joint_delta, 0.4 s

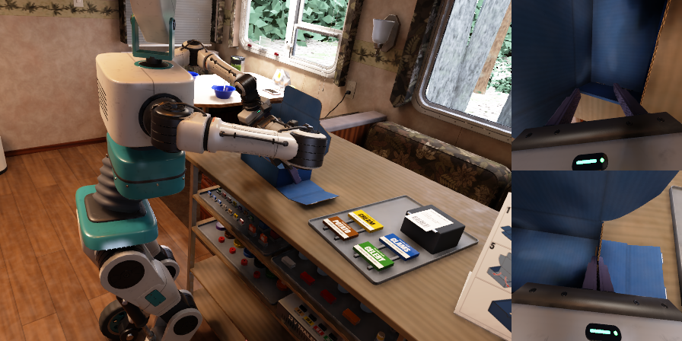R joints 87 32 -102 111 48 -72 85, 540 -88 20, 57 6 -82, 9 -100 -1, 2. L joints 99 34 -102 110 67 -80 7, 528 139 75, 46 9 -89, -85 -27 -46, 81. Torso joints 326. Base. Camera -179 -1020 628, 45 77 -45, 88 -46 11

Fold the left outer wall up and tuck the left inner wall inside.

R493506493486502513486498 L472493478483469506496499 B500500500
